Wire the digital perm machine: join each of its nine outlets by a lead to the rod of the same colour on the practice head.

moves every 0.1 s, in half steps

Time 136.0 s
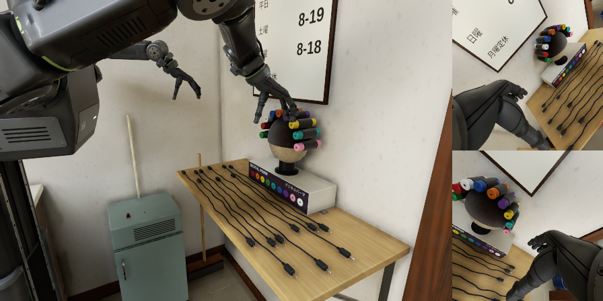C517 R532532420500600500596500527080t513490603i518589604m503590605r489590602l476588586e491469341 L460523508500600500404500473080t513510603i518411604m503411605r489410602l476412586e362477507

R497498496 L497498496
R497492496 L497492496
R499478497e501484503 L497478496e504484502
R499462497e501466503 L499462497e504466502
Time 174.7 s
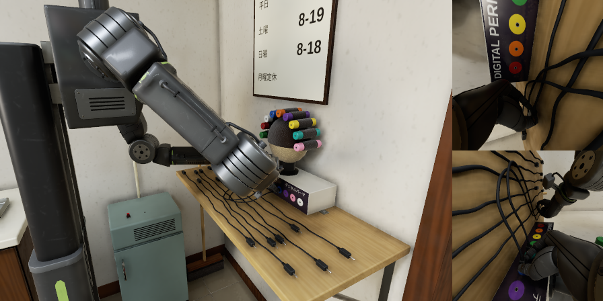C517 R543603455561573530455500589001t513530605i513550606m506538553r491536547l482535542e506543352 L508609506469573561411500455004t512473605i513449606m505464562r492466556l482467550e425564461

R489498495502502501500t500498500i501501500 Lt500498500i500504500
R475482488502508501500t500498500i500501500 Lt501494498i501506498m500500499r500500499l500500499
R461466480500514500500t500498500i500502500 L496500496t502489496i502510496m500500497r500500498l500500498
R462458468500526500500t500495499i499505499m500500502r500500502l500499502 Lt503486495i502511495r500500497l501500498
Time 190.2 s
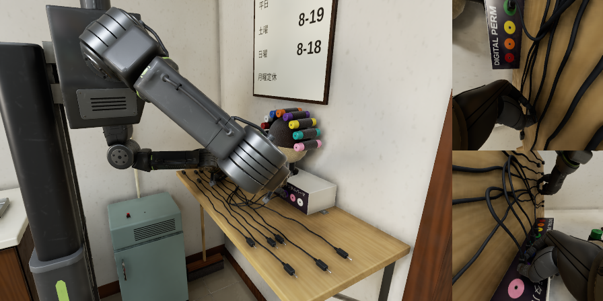C517 R548603448561573531455500589003t515529604i514552606m506538553r492536548l482535543e508539346 L491610497469573560411500455003t512472605i513449606m506463562r491466556l482467549e407567455

R474484489502508501500t500498500i500501500 Lt500497499i500502499
R461468483500514500500t500496500i500503500 Lt501492497i501506497m500500499r500500498l500500499
R457460470500524500500 Lt502487495i502510496m500500497l500500498
R462464459500534500500m500500501l500500501 Lt502488496r500500497
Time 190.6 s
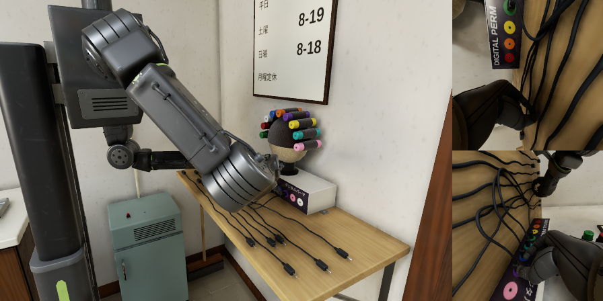C517 R542598445563574525463500593008t515525604i514555606m506538553r492536548l482535543e501544341 L491610497469573560411500455001t512470604i513449605m506463560r491466554l482467548e407567455

R474478449501542498500t499499500m500499504r500500501l500499503 Lm500500497l501500498
R484492447501544498500t498499501i499500500m500500505r500498503l501498503 L499498497502502501500t501490497m500500497r500500498l501499498
R491500446501546498500m500500505r500499503l500499503 L499482497502504501500r500500498
R493502447500546500500r500498505 L500460496502508501500
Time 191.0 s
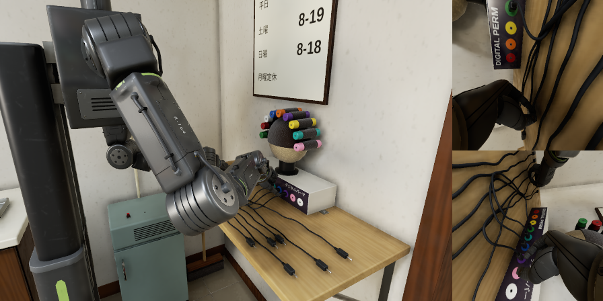C517 R539595436567573508489500599010t513524604i513555606m506538558r492535551l482533546e487553336 L491608497470573561410500456001t512470604i514450605m506463557r492466552l482466546e407567456

R491502446500546500500r500499504l500500501 L502436492500516500500m500500497r500500498l500500498
R488502447498544499500m500500502r500499504l501500501 L504422488500524500500
R488504447499544497500r500500502l501500501 L507422486500534500500
R490504448500544500500l500500501 L511430483502540501500m500500498r500499498l500500498
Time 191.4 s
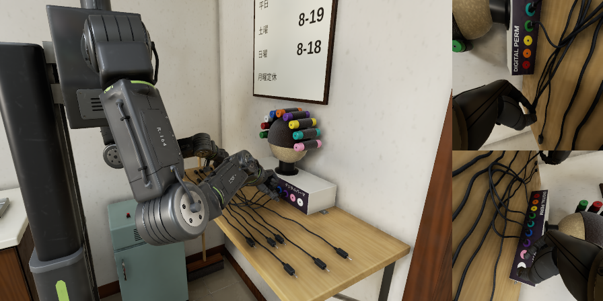C517 R538595426567573490515500599010t513524605i513555606m506538560r492534555l482533547e474559336 L492595496480574565404500471001t512470604i514450605m506463555r492466550l482466544e403567458

R493504447500544500500m500500501r500500501l500500501 L514438480502544501500
R492504449500544500500l500500501 L515446478500544500500
R492506449498544499500l500500501 L517460475500544500500m500499499r500499498l500499499
R490504448498544499500m500499501l500500501 L518474473500544500500
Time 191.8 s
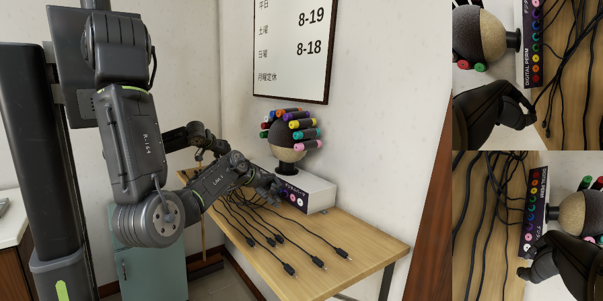C517 R537595417562573472541500591010t513524605i513555606m506538561r492534556l482533548e464562338 L496586492498573568400499497002t512470604i514449605m506463553r492465548l482465543e400567464

R490504448500544500500l500500501 L522490469501544498500
R490504448500544500500 L525500468501544498500
R492504449500544500500 L526506466500544500500
R492504449498544499500l501500501 L525508468500546500500
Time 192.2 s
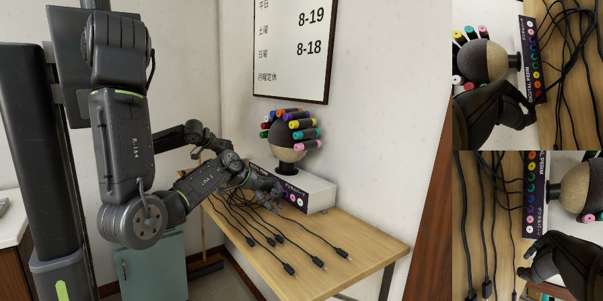C517 R535595408552573457564500577009t513524605i513555606m506537562r492534556l482533549e455564341 L501585487516573566403500524002t512470604i514449605m506462553r492465547l482465542e398565472

R492504449500544500500 L525510468500546500500
R494506450500544500500 L527510469500544500500
R494512454500542500500 L528512467500544500500
R495520460498540499500 L528514467500544500500
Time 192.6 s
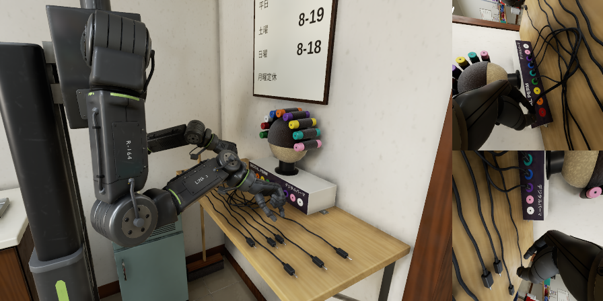C517 R534596399539573445582500558009t513524605i513555606m506537562r492534556l482533550e449566346 L507586482534573560413500549002t512470604i514450605m506462553r492465547l482465542e399563481

R496530471500532500500 L527522469499546502500t502490497r500499500
R498538486500524500500 L528528471499546502500
R498532495500514500500 L527534473499546502500
L529540474500546500500
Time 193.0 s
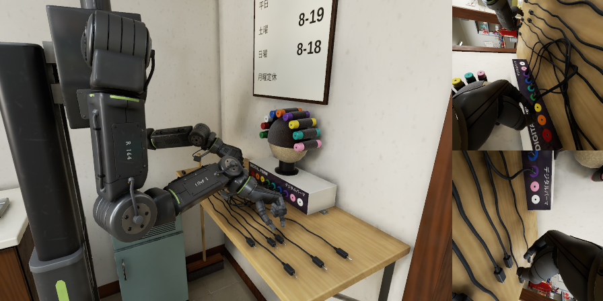C517 R533601397531573439589500546009t513524605i513555606m506537562r492534556l482533550e448566351 L512591477548573548430499571002t512470604i514450605m506462553r492464547l482465542e403559490

L530544475500546500500
L533546478498544499500
L538548490497538501500
L541548498497530501500
